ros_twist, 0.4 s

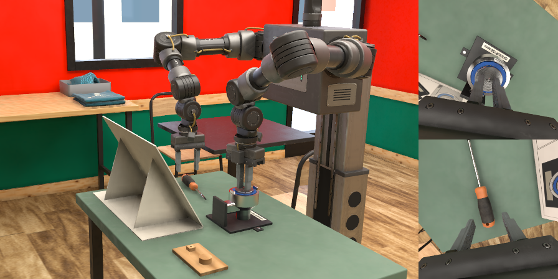R 447 -134 68, 0 0 -100, 100 -6 0, 56. L 421 217 112, 0 0 -100, -35 94 0, 18. Base. Camera 1201 1531 642, -44 -86 -25, -90 44 2

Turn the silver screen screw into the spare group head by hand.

right_twist: {linear: {x: 0.000, y: 0.000, z: 0.000}, angular: {x: 0.00, y: 0.00, z: 0.00}}
right_gripper: {position: 0.056}
left_twist: {linear: {x: 0.001, y: 0.000, z: 0.002}, angular: {x: 0.00, y: 0.00, z: 1.34}}
left_gripper: {position: 0.018}
cmd_vel: {linear: {x: 0.000, y: 0.000}, angular: {z: 0.000}}
